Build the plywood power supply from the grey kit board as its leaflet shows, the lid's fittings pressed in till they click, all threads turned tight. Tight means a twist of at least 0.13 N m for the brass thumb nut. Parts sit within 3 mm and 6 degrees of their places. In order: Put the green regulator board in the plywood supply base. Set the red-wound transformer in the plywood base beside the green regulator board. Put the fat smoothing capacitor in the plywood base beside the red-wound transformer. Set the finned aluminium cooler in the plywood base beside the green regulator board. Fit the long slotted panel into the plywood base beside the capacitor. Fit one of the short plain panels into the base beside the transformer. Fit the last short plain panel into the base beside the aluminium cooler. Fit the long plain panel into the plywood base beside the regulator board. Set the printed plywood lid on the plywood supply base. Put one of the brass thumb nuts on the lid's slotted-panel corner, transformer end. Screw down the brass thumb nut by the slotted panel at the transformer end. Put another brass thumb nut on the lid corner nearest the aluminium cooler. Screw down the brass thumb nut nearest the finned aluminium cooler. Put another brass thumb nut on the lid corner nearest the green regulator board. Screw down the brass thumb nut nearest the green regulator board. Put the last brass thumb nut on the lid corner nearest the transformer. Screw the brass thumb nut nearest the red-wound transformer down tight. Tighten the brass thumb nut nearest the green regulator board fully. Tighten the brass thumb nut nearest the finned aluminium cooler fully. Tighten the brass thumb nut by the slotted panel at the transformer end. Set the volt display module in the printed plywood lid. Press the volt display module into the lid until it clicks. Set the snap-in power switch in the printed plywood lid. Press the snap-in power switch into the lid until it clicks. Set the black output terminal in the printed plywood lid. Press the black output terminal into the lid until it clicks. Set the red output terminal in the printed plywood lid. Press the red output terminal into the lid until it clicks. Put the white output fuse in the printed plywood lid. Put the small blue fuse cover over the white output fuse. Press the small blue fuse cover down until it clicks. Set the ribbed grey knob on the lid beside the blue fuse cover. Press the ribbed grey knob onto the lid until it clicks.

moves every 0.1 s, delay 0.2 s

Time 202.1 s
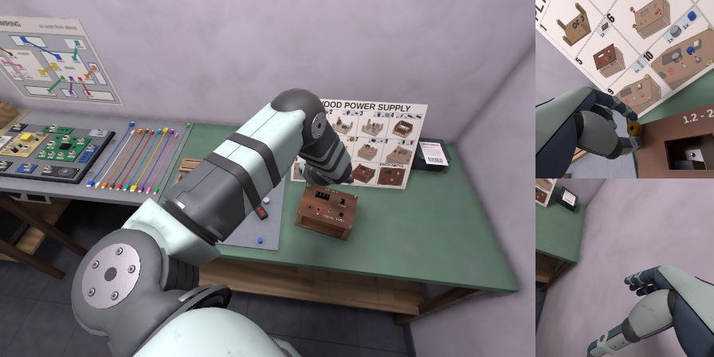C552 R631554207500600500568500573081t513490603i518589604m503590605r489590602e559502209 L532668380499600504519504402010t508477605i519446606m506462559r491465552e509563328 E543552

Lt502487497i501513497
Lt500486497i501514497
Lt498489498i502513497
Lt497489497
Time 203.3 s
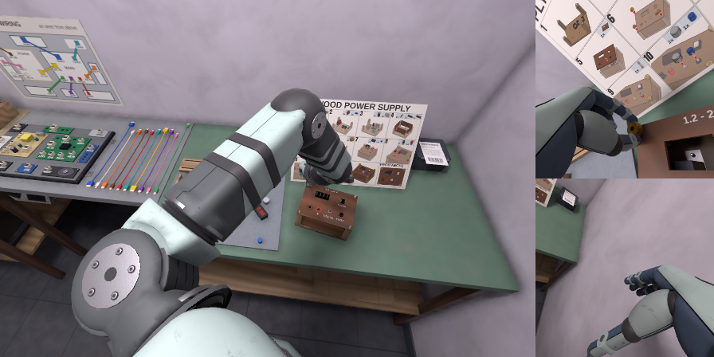C552 R631554207500600500568500573081t513490603i518589604m503590605r489590602e559502209 L532667380499600504519504402003t508472605i520451606m506462559r491465552e509563328 E543552

Lt495502499i505499499
Lt497503500i503498499
L499500500t502506500i498495500
Lt508507500i492494500
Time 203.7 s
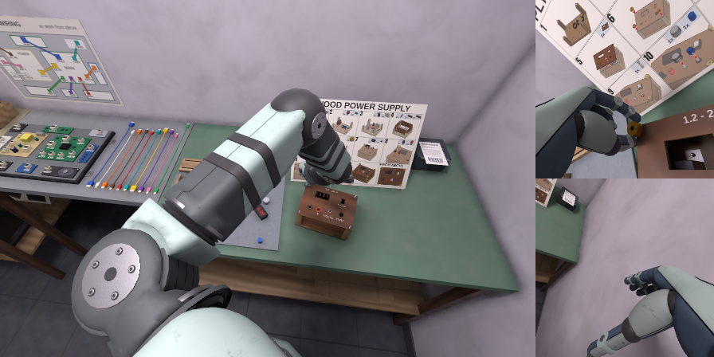C552 R631554207500600500568500573081t513490603i518589604m503590605r489590602e559502209 L532668380498600504519504402002t502471604i525452606m506462559r491465552e509563328 E543552

Lt512506500i489495500
Lt510502500i490498500
Lt506496499i495504499
Lt502489498i499511498
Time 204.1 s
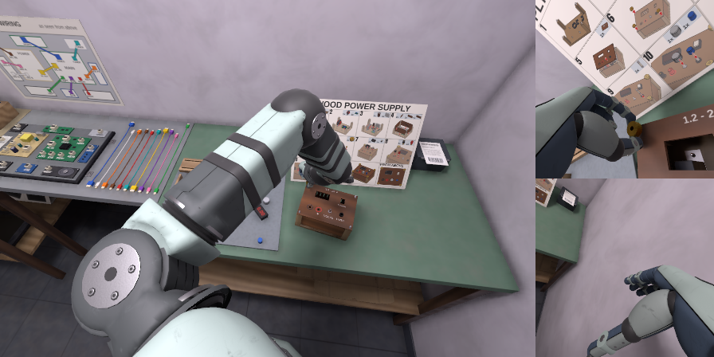C552 R631554207500600500568500573081t513490603i518589604m503590605r489590602e559502209 L532668380499600504519504402011t511478604i517446606m506462559r491465552e509563328 E543552

Lt501486497i501514497
Lt498488498i502513497
Lt498488497
Li503512496
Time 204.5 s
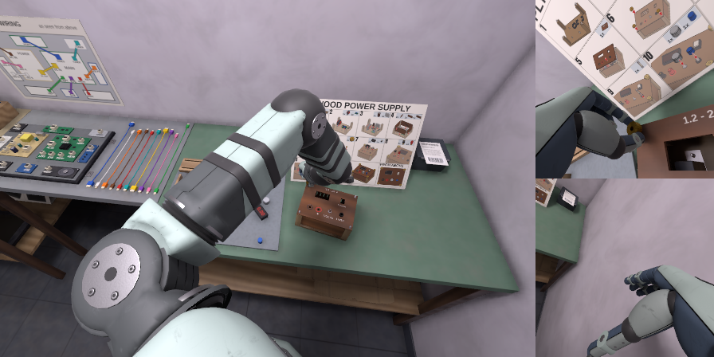C552 R631554207500600500568500573081t513490603i518589604m503590605r489590602e559502209 L532668380499600504519504402006t514474604i513449606m506462559r491465552e509563328 E543552

Lt498487496i503513495
Li503513495
Lt498486497
Li501513496
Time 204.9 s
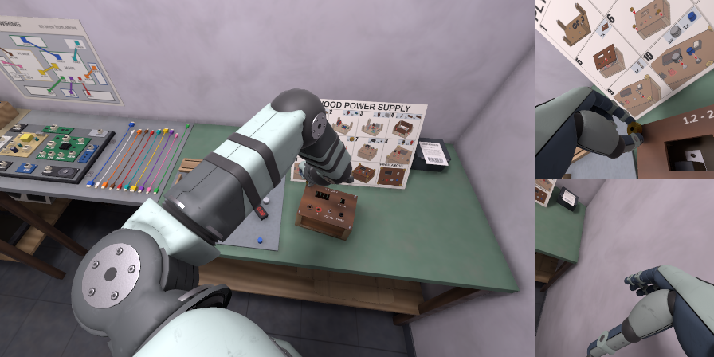C552 R631554207500600500568500573081t513490603i518589604m503590605r489590602e559502209 L532668380499600504519504402005t511474604i516450606m506462559r491465552e509563328 E543552

Lt501485497i501513496
Li500514496
Lt496498500i504502500
Lt495501500i504500500
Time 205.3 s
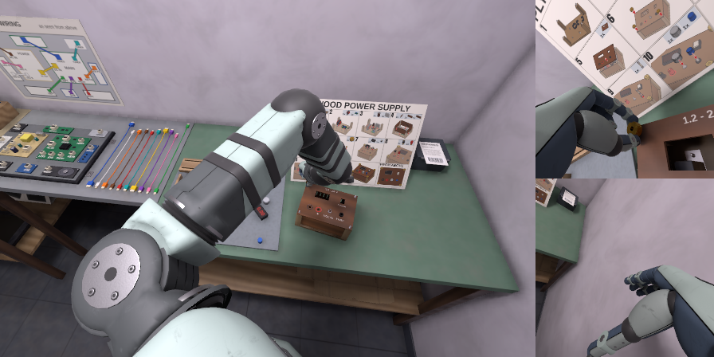C552 R631554207500600500568500573081t513490603i518589604m503590605r489590602e559502209 L532668380499600504519504402002t507472605i521451606m506462559r491465552e509563328 E543552

Lt495502500i503498500
Lt499504499i500496499
Lt505506500i494494500
Lt511506500i490494500
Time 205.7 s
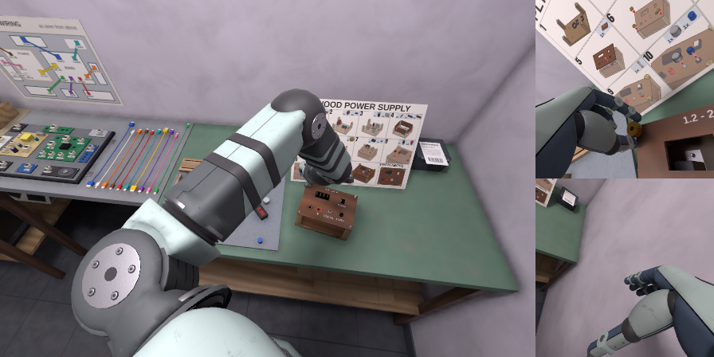C552 R631554207500600500568500573081t513490603i518589604m503590605r489590602e559502209 L532668380499600503519504402003t502472605i525451606m506462559r491465552e509563328 E543552

Lt512504500i489496500
Lt508499499i493502499
Lt504492498i498509498
Lt501487497i501514497
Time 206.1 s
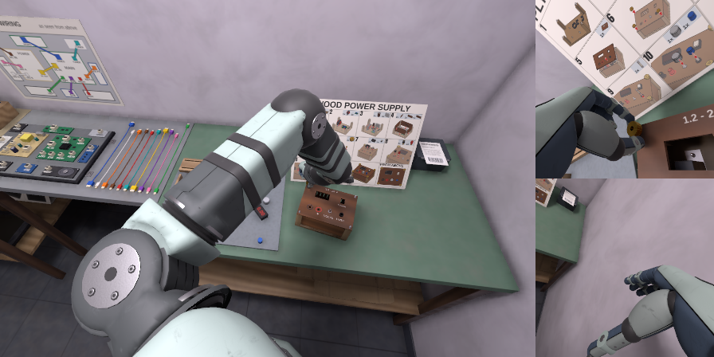C552 R631554207500600500568500573081t513490603i518589604m503590605r489590602e559502209 L532668380499600504519504402012t513478604i515445606m506462559r491465552e509563328 E543552

Lt498487498i502513497
hold
Lt498488497i502512496
Li503512496
Lt498487496i503513495
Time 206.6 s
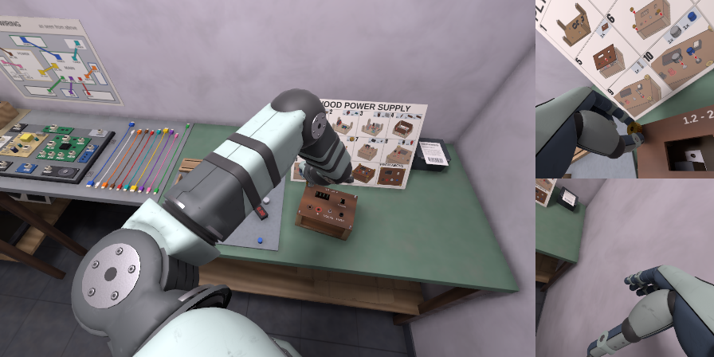C552 R631554207500600500568500573081t513490603i518589604m503590605r489590602e559502209 L532668380499600504519504402005t513474604i514450606m506462559r491465552e509563328 E543552

hold
Lt499486497i501513496
Li501513496
Lt501485497i500513496
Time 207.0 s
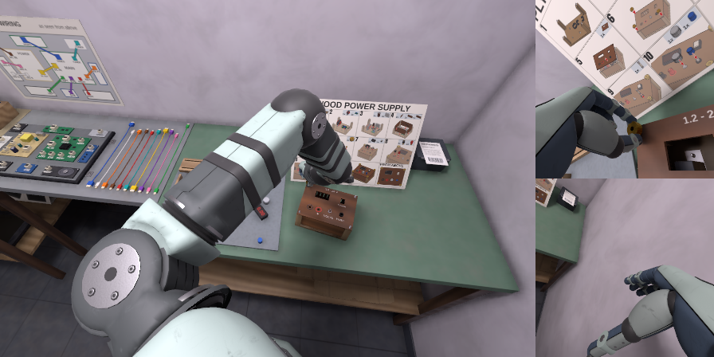C552 R631554207500600500568500573081t513490603i518589604m503590605r489590602e559502209 L532668380499600504519504402004t510473604i518450606m506462559r491465552e509563328 E543552

Lt497497500i503503500
Lt496500500i504500500
Lt495502500i504499500
Lt498503500i502497499
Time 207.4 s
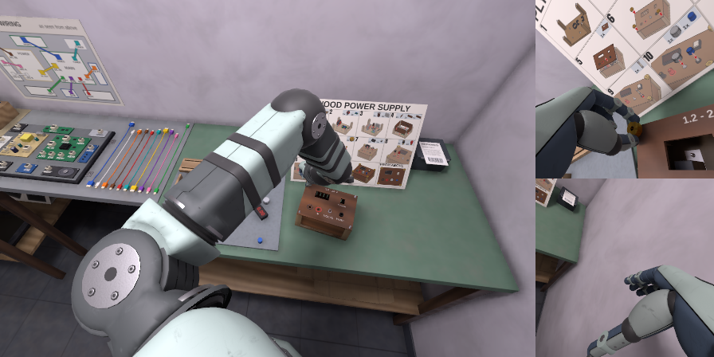C552 R631554207500600500568500573081t513490603i518589604m503590605r489590602e559502209 L532667380499600504519504402001t505471604i522452606m506462559r491465552e509563328 E543552

Lt503505500i496495500
Lt509506500i491494500
Lt512505500i488495500
Lt510501499i491499499
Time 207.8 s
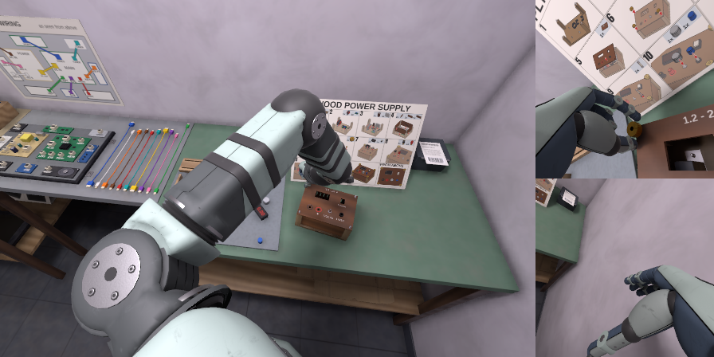C552 R631554207500600500568500573081t513490603i518589604m503590605r489590602e559502209 L532668380499600504519504402005t502474605i525450606m506462559r491465552e509563328 E543552

Lt506495499i496506499
Lt502488497i500512497
Lt501486497i502514497
Lt498488497
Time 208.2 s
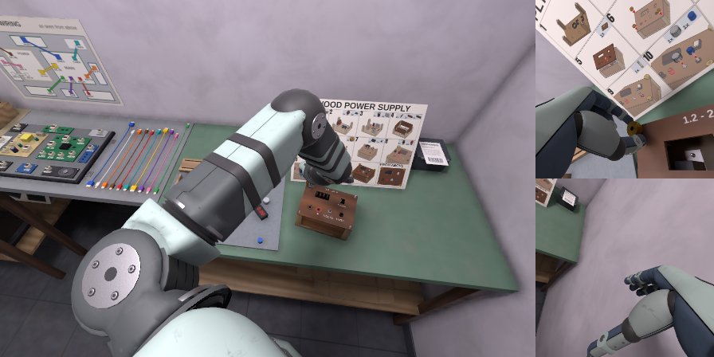C552 R631554207500600500568500573081t513490603i518589604m503590605r489590602e559502209 L532668380499600504519504402009t514476604i513447605m506462559r491465552e509563328 E543552

Li503512496
Lt498488497
Lt498487497i503513496
hold
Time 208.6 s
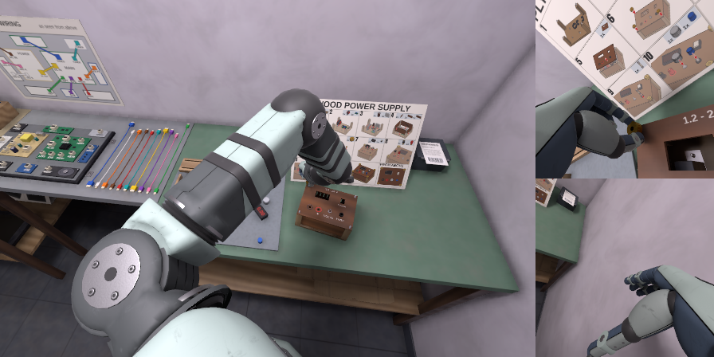C552 R631554207500600500568500573081t513490603i518589604m503590605r489590602e559502209 L532668380499600504519504402005t513474604i514450606m506462559r491465552e509563328 E543552

Lt499486497i502513496
Lt499485497
Li500514495
hold
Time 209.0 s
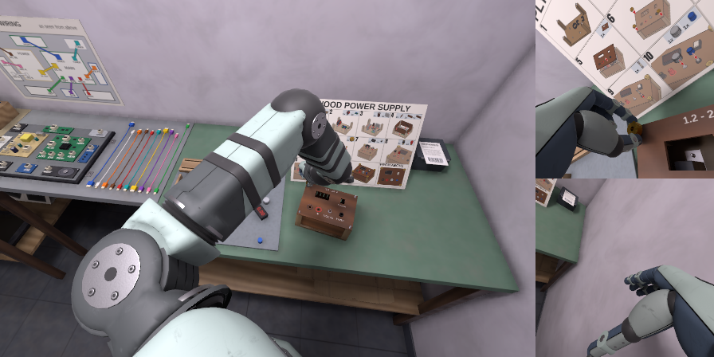C552 R631554207500600500568500573081t513490603i518589604m503590605r489590602e559502209 L532667380499600504519504402004t509473605i519451606m506462559r491465552e509563328 E543552

Lt496499500i503502500
Lt495501500i505499500
Lt496502500i504498500
Lt501504500i499496500
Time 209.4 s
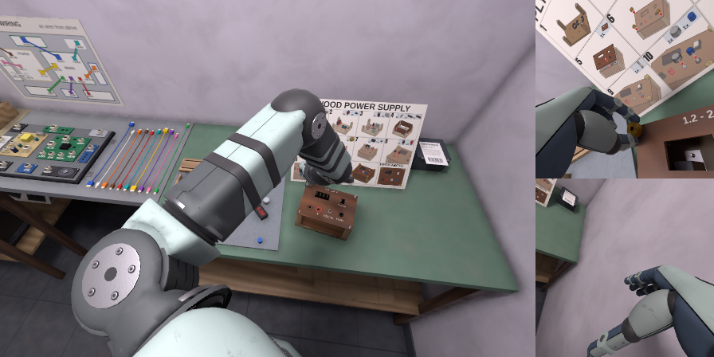C552 R631554207500600500568500573081t513490603i518589604m503590605r489590602e559502209 L532668380499600504519504402001t504471605i523452606m506462559r491465552e509563328 E543552

Lt507506500i493494500
Lt512506500i489494500
Lt511503499i490497499
Lt507498499i494503499
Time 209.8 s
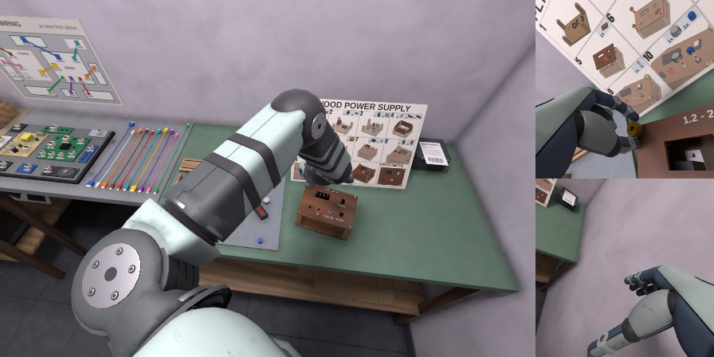C552 R631554207500600500568500573081t513490603i518589604m503590605r489590602e559502209 L532668380499600504519504402008t506475605i521448606m506462559r491465552e509563328 E543552

Lt503491498i498510498
Lt501487497i501514497
Lt498488497i502513496
hold
